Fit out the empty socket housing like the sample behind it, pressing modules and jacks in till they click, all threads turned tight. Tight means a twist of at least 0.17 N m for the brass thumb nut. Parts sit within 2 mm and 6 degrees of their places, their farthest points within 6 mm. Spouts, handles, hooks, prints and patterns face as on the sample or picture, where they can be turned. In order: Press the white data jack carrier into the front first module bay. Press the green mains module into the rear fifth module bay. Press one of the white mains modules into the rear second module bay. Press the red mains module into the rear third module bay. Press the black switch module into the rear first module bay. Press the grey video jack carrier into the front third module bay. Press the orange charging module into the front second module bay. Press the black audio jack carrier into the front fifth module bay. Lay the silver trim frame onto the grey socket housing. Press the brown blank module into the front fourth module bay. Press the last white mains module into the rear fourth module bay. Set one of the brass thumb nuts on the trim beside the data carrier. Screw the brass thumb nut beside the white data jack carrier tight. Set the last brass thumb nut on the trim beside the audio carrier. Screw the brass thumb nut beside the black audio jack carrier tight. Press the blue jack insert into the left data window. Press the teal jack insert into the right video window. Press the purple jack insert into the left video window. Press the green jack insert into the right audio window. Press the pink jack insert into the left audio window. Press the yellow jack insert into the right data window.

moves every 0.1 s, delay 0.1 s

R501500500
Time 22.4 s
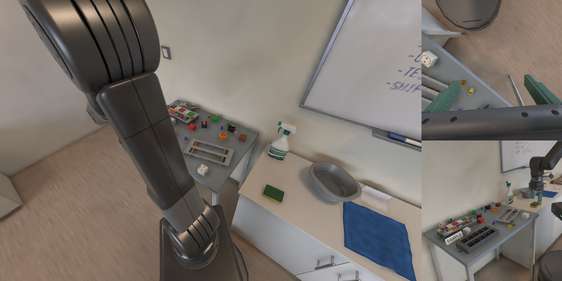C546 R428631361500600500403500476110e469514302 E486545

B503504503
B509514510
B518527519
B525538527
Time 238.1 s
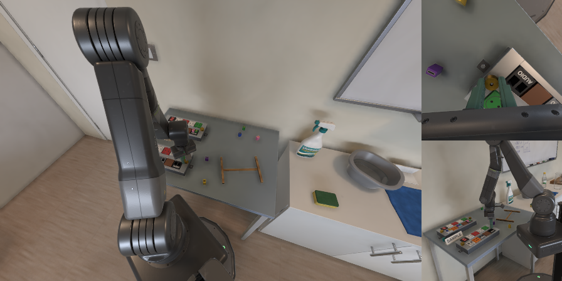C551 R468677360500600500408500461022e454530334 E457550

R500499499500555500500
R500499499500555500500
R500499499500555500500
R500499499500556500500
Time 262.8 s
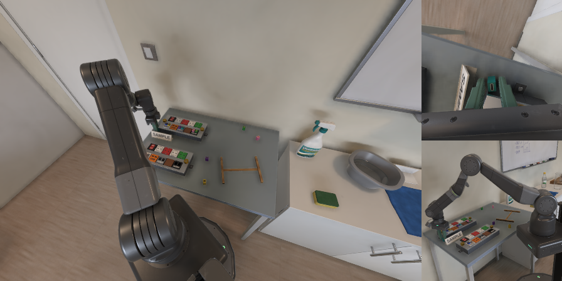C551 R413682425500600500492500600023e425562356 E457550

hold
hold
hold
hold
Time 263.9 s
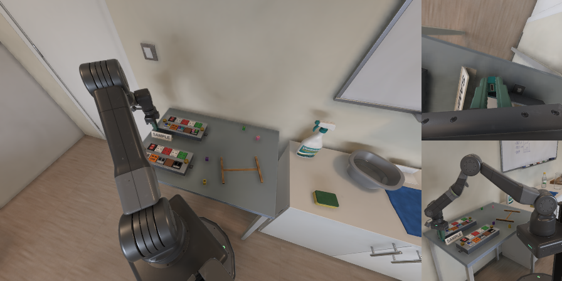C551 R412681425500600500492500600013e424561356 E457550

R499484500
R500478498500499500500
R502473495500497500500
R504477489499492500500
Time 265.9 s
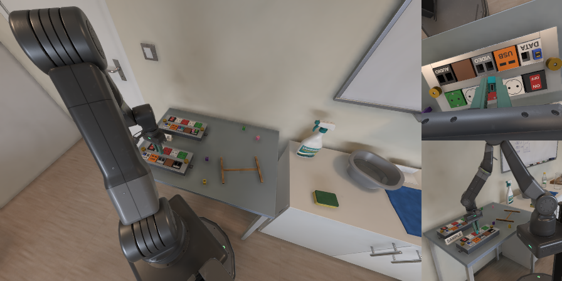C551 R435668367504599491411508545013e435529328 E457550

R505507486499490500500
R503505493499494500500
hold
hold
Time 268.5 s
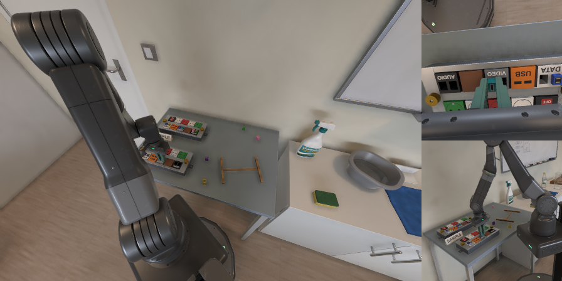C551 R437675361501600498405502531013e434530329 E457550

R500509499
R500509499
R499510499
hold
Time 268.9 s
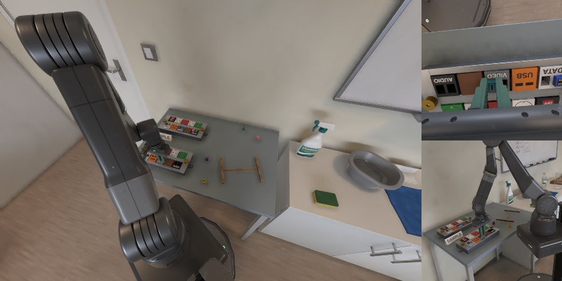C550 R437677362500600500405500531013e433531331 E457550

hold
R499504499
R499499499
R500498499
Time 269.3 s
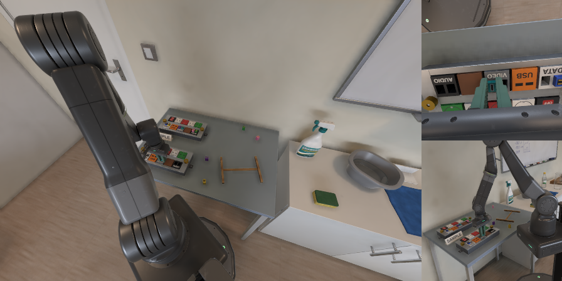C551 R437676361500600500405500531013e433531330 E457550

hold
hold
R499499499500499500511
hold
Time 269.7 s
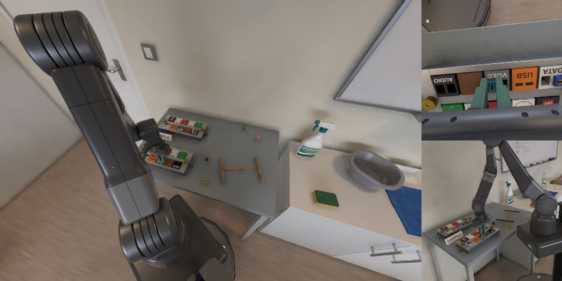C551 R437676361500600500405500531013e434531330 E457550

R499499499500500501500
hold
hold
hold
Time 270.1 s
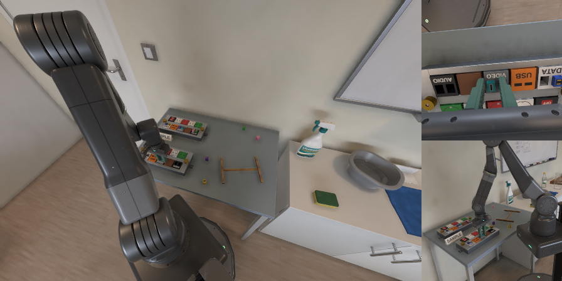C551 R437676361499600500405499531024e434531330 E457550

hold
R501494499
R502489499
R506488499500499500500
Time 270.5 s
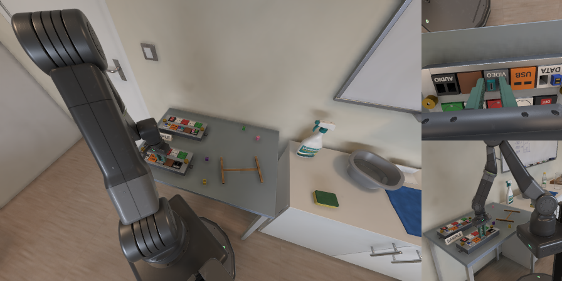C551 R437675361499600500405499530024e434530329 E457550

R512491501500498500500
R524495503500497500500
R536499504500496500508
R546500505500496500500
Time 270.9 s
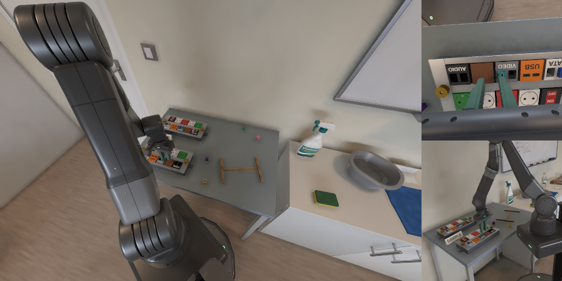C551 R445672362499600500404499527024e439527327 E457550

R551499506500496499500
R553499506500496499500
R553500506500496500500
R553501506500496500500
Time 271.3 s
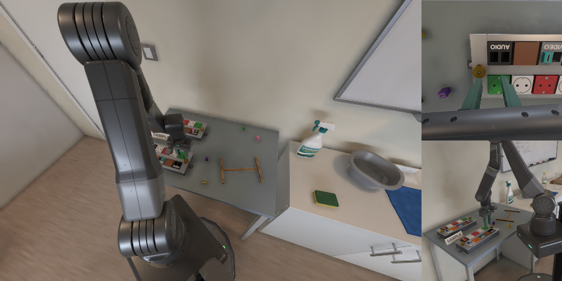C551 R467672365499600499402499521032e452528331 E457550

R552504506501495499500
R547509505501495499500
R540514505500496499500
R529514504500497499500
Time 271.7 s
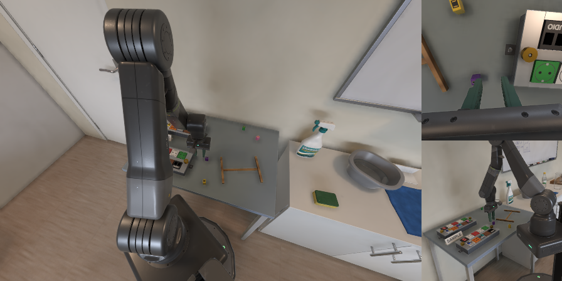C551 R488675368499600500401499514032e467530335 E457550

R517510502500498499500
R507504500
R502501499
hold
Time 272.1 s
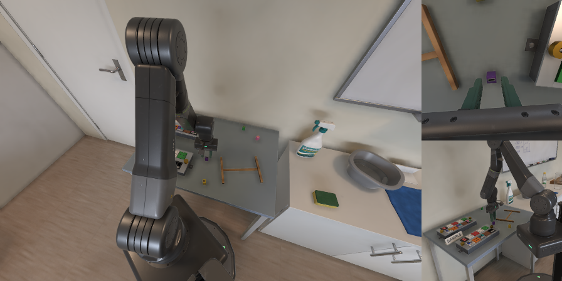C551 R495678369500600500401500512032e473534340 E457550

hold
R499503499
R499507499
R500509499
R500507499
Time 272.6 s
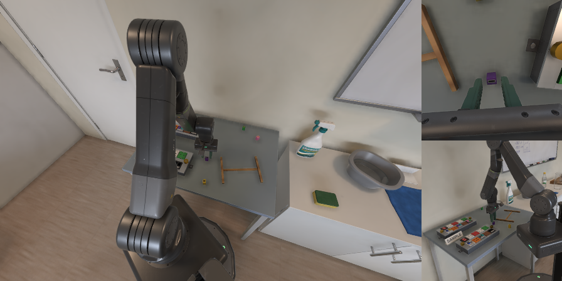C551 R495680368500600500401500512032e473536341 E457550

R499504499
hold
hold
hold
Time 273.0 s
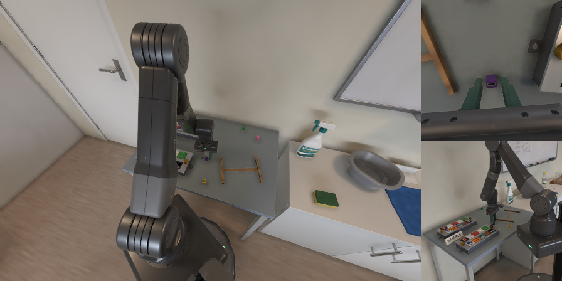C551 R494682368500600500401500512032e473537343 E457550

R500499499500499500476
hold
hold
hold
hold
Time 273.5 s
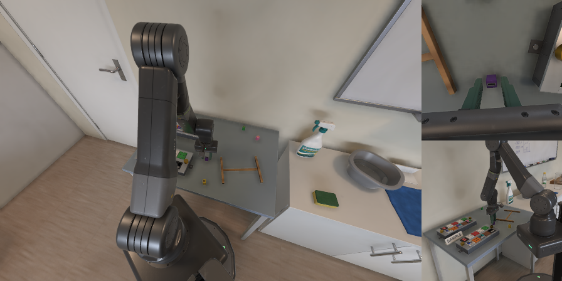C551 R494682368500600500401500511021e473537343 E457550

hold
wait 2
R497494499500497500500
R492486499500492501500
R484475498500487501500
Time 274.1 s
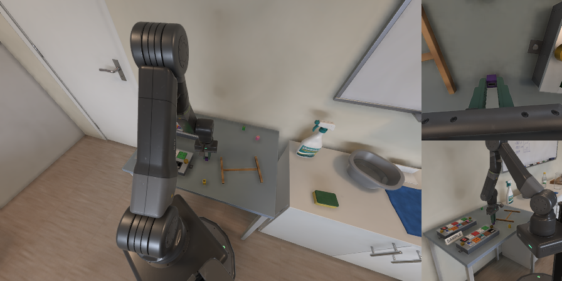C551 R494680368500600499400500508016e472535340 E457550

R478467498500484501500
R473468497500482502500
R470475497499482502500
R468486497499482502500
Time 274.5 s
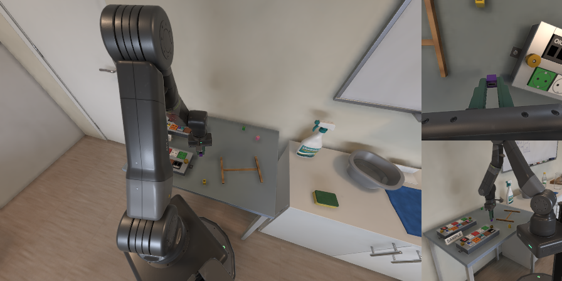C551 R485669368498600499401498486016e467528332 E457550

R468494497500482502500
R468499497500482502500
R468500497500482502500
R468500497500482502500
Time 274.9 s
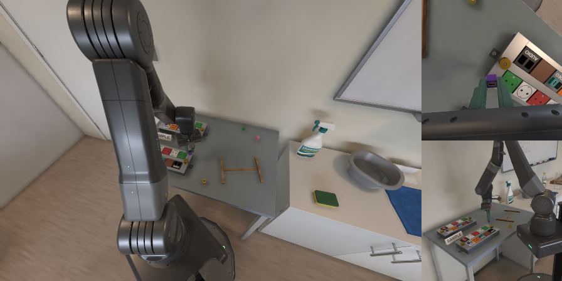C551 R472665367496600498408495460016e459525327 E457550

R468499496500482503500
R468499496500482503500
R468499497501482502500
R468499497501482502500
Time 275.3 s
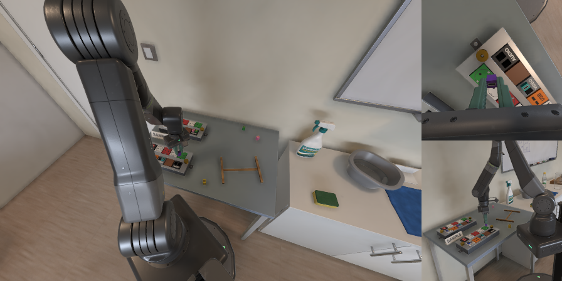C551 R458666366494600496423493437016e452525326 E457550

R468499497501482503500
R469500497500482503500
R469500497500482503500
R471500497501483503500
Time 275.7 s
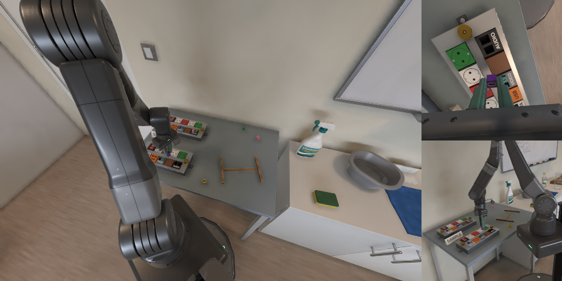C551 R444665365492600495444491418016e445525325 E457550

R476500497501483502500
R484505497501486502500
R490509498501490502500
R495510499501495501500
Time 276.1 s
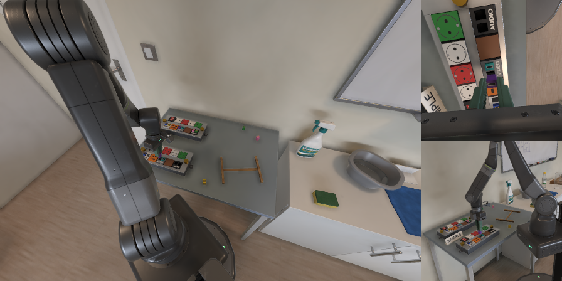C551 R434667364490599494466491407016e440526325 E457550

R499509499
R501505499500500500500
hold
hold
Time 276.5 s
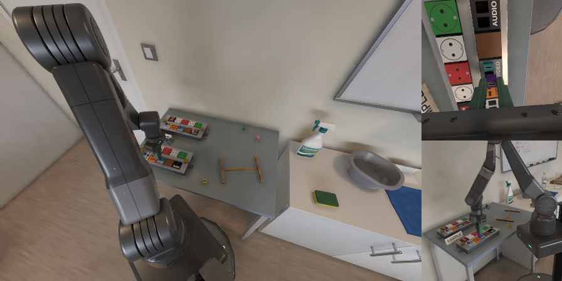C551 R432670364489599494470491405016e438528327 E457550

hold
R500501499500500499500
R500503500499500498500
R502503500499500498500
R503502501
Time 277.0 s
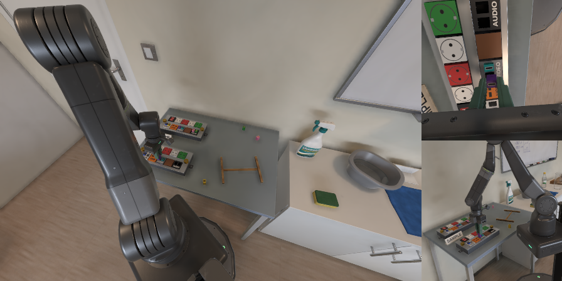C551 R432671364491599493470491405016e437529328 E457550

R504501501
R504502501
R502502500501499499500
R501503499502499497500
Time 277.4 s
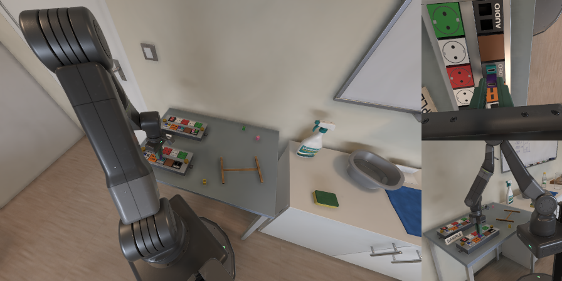C551 R434672364491599492470490405016e438529330 E457550

hold
R501501500
hold
hold
